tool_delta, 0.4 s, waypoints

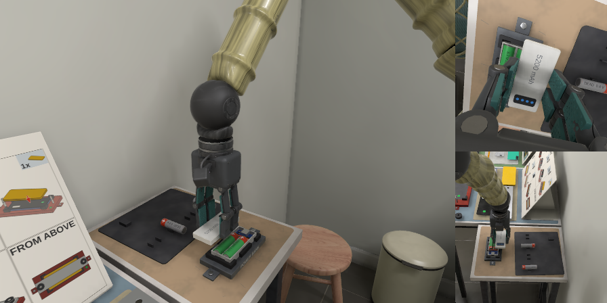R -23 313 479, 0 100 0, -82 0 57, 45. Camera 1186, 0 33 94, 100 1 0

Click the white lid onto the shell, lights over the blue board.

R496490502500500500495
